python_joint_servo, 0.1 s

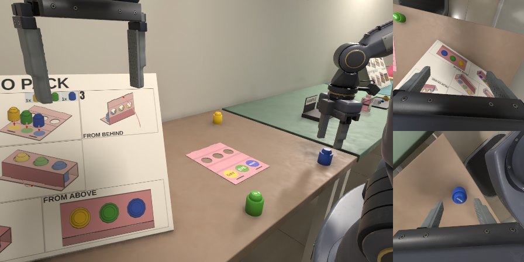R joints -22 -7 -10 137 -25 57 -26, 257 -212 76, 0 0 -100, -80 60 0, 60. L joints 7 7 -3 73 -19 96 -13, 403 390 284, 0 0 -100, 0 100 0, 110. Torso joints 430. Base. Camera 103 547 356, 60 -70 -38, -75 -66 4
right.servo_j([-0.387, -0.115, -0.181, 2.388, -0.442, 0.988, -0.449])
right.gripper.move(0.060)
left.servo_j([0.127, 0.118, -0.048, 1.276, -0.340, 1.679, -0.224])
left.gripper.move(0.110)
torso.move(0.430)
base.move(0.000, 0.000, 0.000)

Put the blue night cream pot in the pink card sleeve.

right.servo_j([-0.384, -0.107, -0.183, 2.393, -0.445, 0.974, -0.446])
base.move(0.000, 0.000, 0.001)
